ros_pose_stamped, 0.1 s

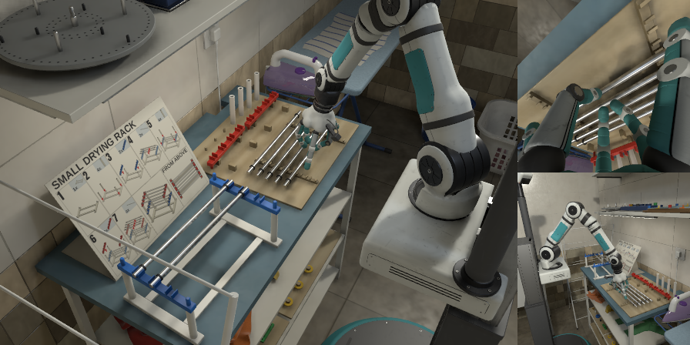R 495 -250 915, 17 0 -99, 98 3 17, 21, tips 0 -18 147, 112 -36 130, 11 15 147, -11 15 147, -113 -36 129. Base. Camera -2 918 1921, 38 -64 -67, -86 -51 0
pose: {position: {x: 0.4947, y: -0.2502, z: 0.9148}, orientation: {x: 0.695, y: 0.714, z: 0.062, w: 0.060}}
gripper: {position: 0.0207}
thumb: {thumb_x: 0.0000, thumb_y: -0.0182, thumb_z: 0.1468}
index: {index_x: 0.1121, index_y: -0.0362, index_z: 0.1298}
middle: {middle_x: 0.0111, middle_y: 0.0148, middle_z: 0.1470}
ring: {ring_x: -0.0109, ring_y: 0.0147, ring_z: 0.1466}
little: {little_x: -0.1125, little_y: -0.0365, little_z: 0.1289}
base: {forward: 0.0000, left: 0.0000, turn_left: 0.000}

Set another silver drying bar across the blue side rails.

pose: {position: {x: 0.4947, y: -0.2503, z: 0.8992}, orientation: {x: 0.695, y: 0.713, z: 0.062, w: 0.061}}
index: {index_x: 0.1124, index_y: -0.0362, index_z: 0.1296}
middle: {middle_x: 0.0111, middle_y: 0.0147, middle_z: 0.1470}
ring: {ring_x: -0.0111, ring_y: 0.0148, ring_z: 0.1466}
little: {little_x: -0.1121, little_y: -0.0367, little_z: 0.1293}
base: {forward: -0.0001, left: 0.0002, turn_left: -0.001}
